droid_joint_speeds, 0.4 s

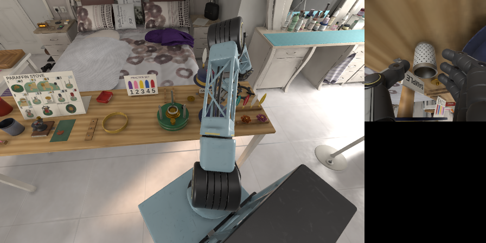R joints 40 56 -26 87 58 58 143, 568 -566 62, 34 24 -91, -53 85 3, 64, tips 0 -45 176, 30 42 178, 0 43 178, -30 42 178. Torso joints 567. Base. Camera 2 160 871, 50 -35 -79, -57 -82 0

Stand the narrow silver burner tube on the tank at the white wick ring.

[0.00, 0.00, 0.00, 0.00, 0.00, 0.00, 0.00, 0.79, 0.000, 0.031, 0.000, 0.000, -0.027, 0.000, 0.000, -0.027, 0.000, 0.000, -0.025, 0.000, 0.000, 0.000, 0.000, 0.000]
